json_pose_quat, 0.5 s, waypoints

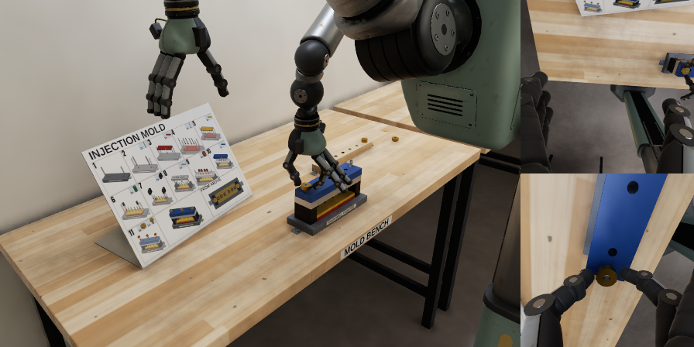R 406 56 131, 0 -1 -100, -94 -34 0, 29, tips 0 -25 145, 23 101 131, 0 23 146, -23 103 129. L 438 350 413, 0 0 -100, 0 -100 0, 126, tips 0 76 145, 23 -74 147, 0 -74 147, -23 -74 147. Base. Camera -247 810 655, 66 -60 -45, -69 -73 -4
{"right": {"position": [0.406, 0.056, 0.131], "rotation": [0.005, 0.819, -0.574, 0.004], "gripper": 0.029, "thumb": [0.000, -0.025, 0.145], "index": [0.023, 0.101, 0.131], "middle": [0.000, 0.023, 0.146], "ring": [-0.023, 0.103, 0.129]}, "left": {"position": [0.438, 0.350, 0.413], "rotation": [0.001, 1.000, 0.000, -0.001], "gripper": 0.126, "thumb": [0.000, 0.076, 0.145], "index": [0.023, -0.074, 0.147], "middle": [0.000, -0.074, 0.147], "ring": [-0.023, -0.074, 0.147]}, "base": [0.000, 0.000, 0.000]}

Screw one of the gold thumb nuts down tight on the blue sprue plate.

{"right": {"position": [0.408, 0.058, 0.131], "rotation": [0.005, 0.998, -0.058, 0.005], "thumb": [0.000, -0.023, 0.144], "index": [0.023, 0.102, 0.129]}, "left": {"position": [0.439, 0.351, 0.412]}, "base": [0.000, -0.001, 0.000]}
